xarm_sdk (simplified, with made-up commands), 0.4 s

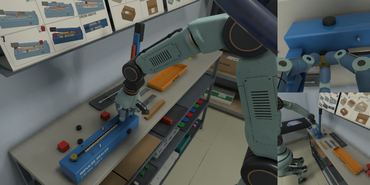R 472 -4 931, 29 -4 -96, 60 79 15, 12, tips 0 -14 145, 13 3 144, -11 8 143. Base. Camera 51 494 1489, 47 -68 -57, -82 -58 1
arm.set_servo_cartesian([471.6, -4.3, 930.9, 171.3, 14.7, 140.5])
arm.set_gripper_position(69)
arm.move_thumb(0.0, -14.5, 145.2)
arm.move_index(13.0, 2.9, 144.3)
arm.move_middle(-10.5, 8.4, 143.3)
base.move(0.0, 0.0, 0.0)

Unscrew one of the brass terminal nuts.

arm.set_servo_cartesian([473.8, -4.3, 928.4, 171.3, 14.3, 140.0])
arm.set_gripper_position(118)
arm.move_thumb(0.0, -18.1, 145.4)
arm.move_index(16.7, 4.5, 144.6)
arm.move_middle(-13.9, 10.4, 143.7)
base.move(-0.1, 0.0, 0.0)
